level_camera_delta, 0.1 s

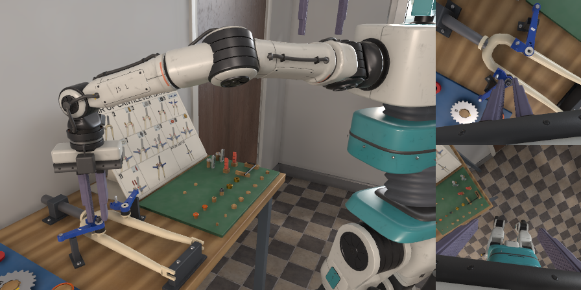R 325 43 1093, 0 100 0, 94 0 34, 128. L -261 414 615, 0 100 0, 98 0 18, 17. Base. Camera 513, 0 37 93, 100 -1 0

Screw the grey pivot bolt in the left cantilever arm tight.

L500500500500443500500
